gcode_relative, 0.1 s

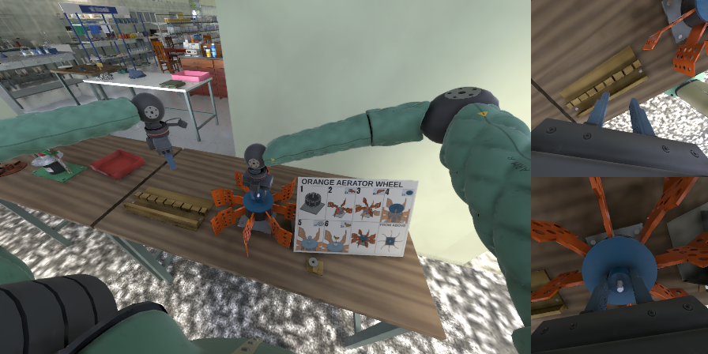R 618 201 136, 0 0 -100, 0 -100 0, 36. L 567 532 282, -1 0 -100, -70 -71 1, 36. Base. Camera 143 31 697, 72 21 -67, 28 -96 0

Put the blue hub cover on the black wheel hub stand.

T1 G91 G1 X0.0 Y0.0 Z0.0 A0.0 B0.0 C0.0 S55.0
T2 G91 G1 X-0.4 Y0.1 Z0.2
